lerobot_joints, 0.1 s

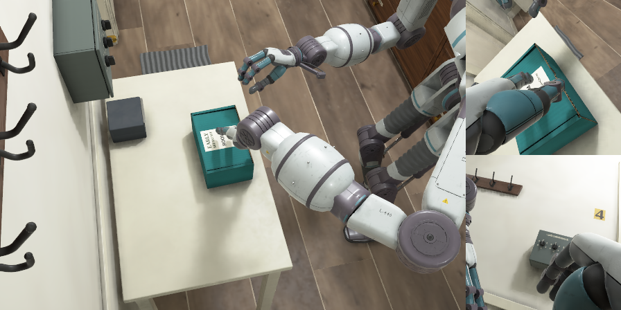R joints 8 17 -20 124 14 -4 9, 587 -12 191, 76 51 -40, 44 6 90, 38, tips 21 29 153, 30 87 155, 5 88 155. L joints 77 59 -69 112 71 -64 -30, 645 249 143, 17 31 -94, -26 93 26, 59, tips 88 -108 106, 47 -180 115, 8 -194 121. Torso joints 508. Base. Camera 713 953 1331, -4 -53 -85, -100 6 1
{"right_j1.pos": 7.5, "right_j2.pos": 16.9, "right_j3.pos": -19.9, "right_j4.pos": 124.1, "right_j5.pos": 13.6, "right_j6.pos": -4.1, "right_j7.pos": 9.2, "right_grip.pos": 32, "right_thumb_x.pos": 21.1, "right_thumb_y.pos": 28.9, "right_thumb_z.pos": 152.9, "right_index_x.pos": 30.1, "right_index_y.pos": 87.1, "right_index_z.pos": 154.9, "right_middle_x.pos": 5.4, "right_middle_y.pos": 87.7, "right_middle_z.pos": 154.7, "left_j1.pos": 77.1, "left_j2.pos": 59.3, "left_j3.pos": -69.2, "left_j4.pos": 111.8, "left_j5.pos": 71.3, "left_j6.pos": -64.1, "left_j7.pos": -30.4, "left_grip.pos": 49, "left_thumb_x.pos": 88.3, "left_thumb_y.pos": -108.1, "left_thumb_z.pos": 106.5, "left_index_x.pos": 46.9, "left_index_y.pos": -180.3, "left_index_z.pos": 114.6, "left_middle_x.pos": 7.8, "left_middle_y.pos": -194.1, "left_middle_z.pos": 120.6, "t1.pos": 508.2, "forward.pos": 0.0, "left.pos": 0.0, "turn_left.pos": 0.0}

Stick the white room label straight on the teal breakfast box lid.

{"right_j1.pos": 7.5, "right_j2.pos": 16.8, "right_j3.pos": -19.9, "right_j4.pos": 124.1, "right_j5.pos": 13.6, "right_j6.pos": -4.2, "right_j7.pos": 9.2, "right_grip.pos": 32, "right_thumb_x.pos": 21.8, "right_thumb_y.pos": 28.6, "right_thumb_z.pos": 152.7, "right_index_x.pos": 30.0, "right_index_y.pos": 86.6, "right_index_z.pos": 154.8, "right_middle_x.pos": 5.5, "right_middle_y.pos": 87.7, "right_middle_z.pos": 154.7, "left_j1.pos": 76.1, "left_j2.pos": 59.3, "left_j3.pos": -69.5, "left_j4.pos": 112.1, "left_j5.pos": 69.2, "left_j6.pos": -62.9, "left_j7.pos": -30.0, "left_grip.pos": 49, "left_thumb_x.pos": 87.8, "left_thumb_y.pos": -108.8, "left_thumb_z.pos": 106.5, "left_index_x.pos": 46.9, "left_index_y.pos": -180.3, "left_index_z.pos": 114.6, "left_middle_x.pos": 7.5, "left_middle_y.pos": -193.5, "left_middle_z.pos": 121.1, "t1.pos": 508.2, "forward.pos": 0.0, "left.pos": -0.2, "turn_left.pos": 0.0}
